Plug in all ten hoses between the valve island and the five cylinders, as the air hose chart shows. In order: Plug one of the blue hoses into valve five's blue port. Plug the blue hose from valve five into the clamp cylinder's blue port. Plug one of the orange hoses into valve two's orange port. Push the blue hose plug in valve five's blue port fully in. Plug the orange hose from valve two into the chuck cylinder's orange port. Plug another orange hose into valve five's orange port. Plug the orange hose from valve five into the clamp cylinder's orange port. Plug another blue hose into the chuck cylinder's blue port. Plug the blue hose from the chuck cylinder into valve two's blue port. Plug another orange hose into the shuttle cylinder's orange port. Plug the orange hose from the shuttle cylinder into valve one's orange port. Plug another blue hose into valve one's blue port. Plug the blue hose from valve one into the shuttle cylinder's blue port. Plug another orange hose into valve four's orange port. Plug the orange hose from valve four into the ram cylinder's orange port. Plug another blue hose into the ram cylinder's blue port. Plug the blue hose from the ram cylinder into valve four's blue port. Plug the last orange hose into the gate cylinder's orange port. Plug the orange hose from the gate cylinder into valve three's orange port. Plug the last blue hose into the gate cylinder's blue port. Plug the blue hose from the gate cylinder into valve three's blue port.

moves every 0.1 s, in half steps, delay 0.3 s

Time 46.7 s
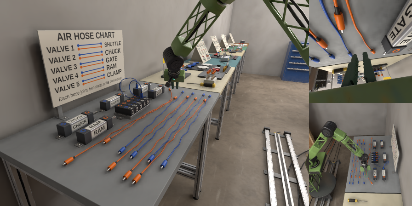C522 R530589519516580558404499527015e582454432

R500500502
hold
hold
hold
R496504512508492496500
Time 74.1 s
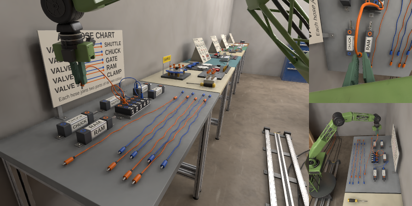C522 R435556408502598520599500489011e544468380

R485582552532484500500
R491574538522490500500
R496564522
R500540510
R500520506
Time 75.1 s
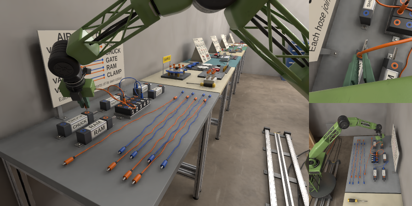C522 R429582426498587550600500504011e535479381

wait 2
R498506500
R498514498
R498516498
R500514500
R500518500
R500524502
R500526502
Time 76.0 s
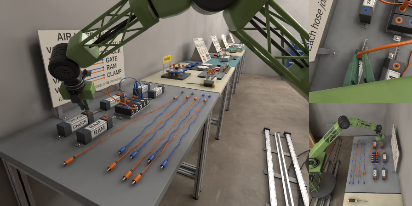C522 R429585425498587550600500504011e534480380

R500526502
R500526502
R500516502
R500508502
R500502502
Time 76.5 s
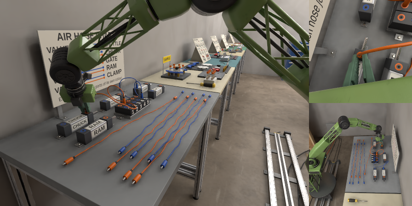C522 R429587425498586551600500504011e533481380

R500500502
hold
hold
R500498502500498500510
R500498500500498500508
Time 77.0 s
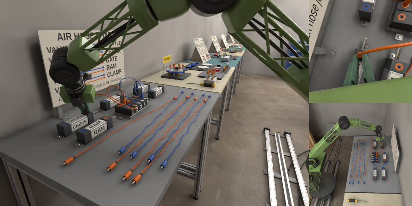C522 R429587425498587550600500504011e533481381

R500498500500500500500
hold
R500496498
R500486492
R500466482
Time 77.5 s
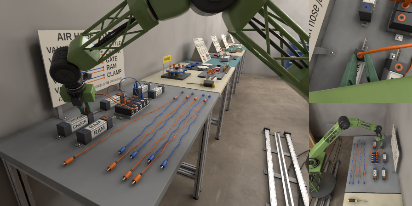C522 R429587425498587550600500505019e533481381

R502444474496502500500
R504426464488506500500
R505420456478510500500
R507420448470512500503
R509424440466514500500
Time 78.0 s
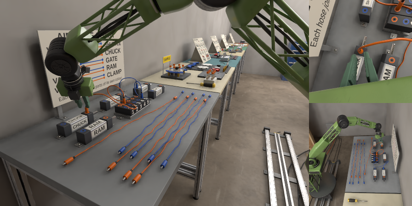C522 R429578421498588548600500504019e535478379

R513432430466514502500
R517446420466514502500
R523472414466514502500
R525502410464514503500
R527528410464514505500
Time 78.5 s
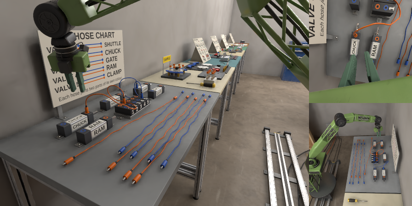C522 R433557403502598520600500491022e543469378

R525552418466514506500
R523566428466516506500
R521576436466516508500
R517582444466514510500
R511586450466514510500
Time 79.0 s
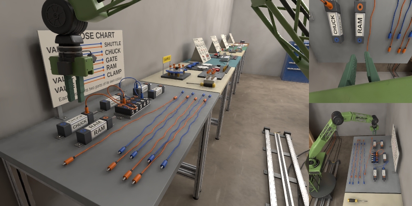C522 R439565381498599489598500478022e549463376

R507580462470514508500
R502568474476512508500
R500546484484508506500
R500526494490504504500
R500512496
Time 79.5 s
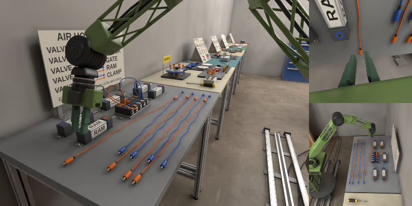C522 R442584370488593466594500467022e548464379

hold
hold
hold
hold
R490508484492508504500
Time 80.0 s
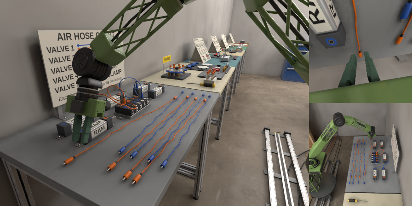C522 R442589369485591461594500465022e546466380

R480514468484514506500
R477522460480520508500
R477526462482520510500
R482526472486516508500
R488528484492510506500
R496522494
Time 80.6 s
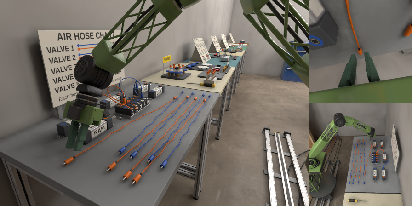C522 R437593361475584452588500453022e543469379

R500516498
R500512500
hold
hold
R500500500500500500478
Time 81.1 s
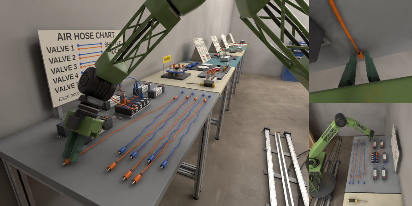C522 R436598359471582451586500449022e541471379

hold
hold
hold
hold
hold
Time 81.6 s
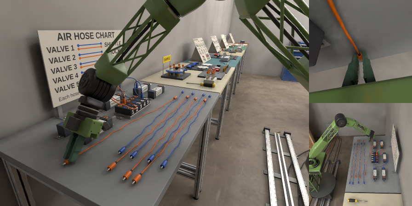C522 R435598359471582451586500449012e541471379

hold
hold
R502480502502496498500
R504458504504492498500
R508440510508482496500
R512438518514470492500
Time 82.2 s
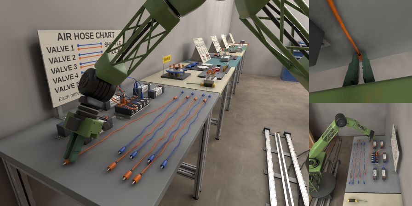C522 R436598359471582451586500449011e541471379

R520438528518466490500
R524438534520466492500
R525444540520466494500
R525450544520466496500
R527452550520466496500
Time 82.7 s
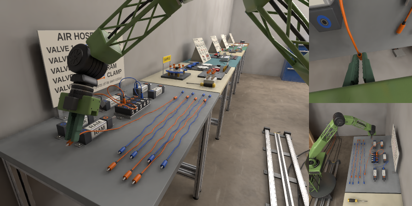C522 R439583363486588455595500470011e545467379

R531454552520466498500
R531462554522464498500
R531464556522464500500
R531466558522466502500
R533468560520466504500
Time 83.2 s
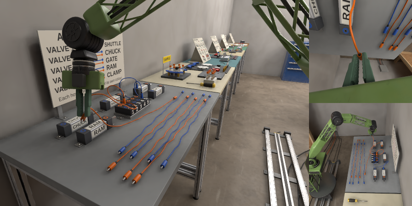C522 R447570376500595470600501501011e550462380

R531472560520466504500
R529474564520466504500
R531476564520466506500
R531478564520466508500
R531478562518466510500
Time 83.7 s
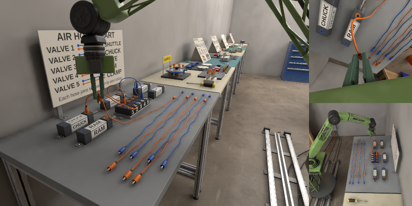C522 R456560394503600491594500535011e559454382

R529480564518466510500
R531482566518466512500
R529484564516466512500
R529484564516468514500
R527486566514468514500
